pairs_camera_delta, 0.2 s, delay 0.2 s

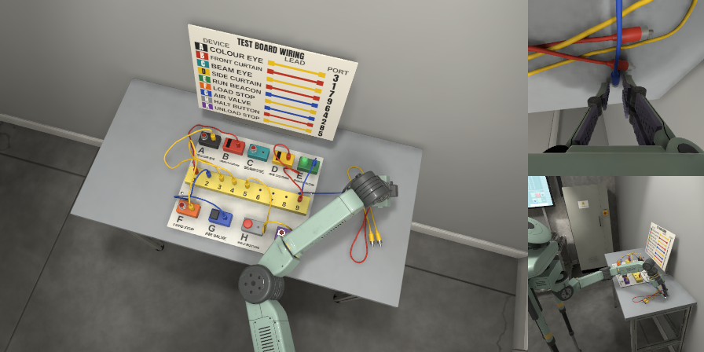R 366 49 1180, 45 7 89, 0 -100 8, 21. Base. Camera 2020, -1 -34 -94

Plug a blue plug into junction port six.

position x=-13 y=+1 z=+7 rotation rx=+0.2 ry=+0.4 rz=-0.1 | base forward=+0 left=+0 turn_left=+0.0
